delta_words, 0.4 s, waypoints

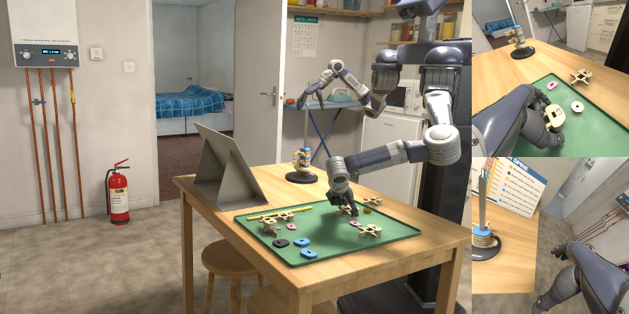R 380 236 1938, 0 100 0, -100 0 -5, 96, tips 15 -12 123, 21 106 124, 4 106 125, -13 107 122, -28 104 102. L 412 508 1282, 47 88 6, 13 0 -99, 42, tips 16 -8 125, 15 -85 126, 6 -44 74, -10 -40 66, -22 -39 59. Base. Camera 1275, 0 25 97, 100 -1 0

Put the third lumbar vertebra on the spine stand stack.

R right 0 L left 1 up 1 away 1 tipaway 0 open 1t500500500i500500500m500500499r500500500l501500500
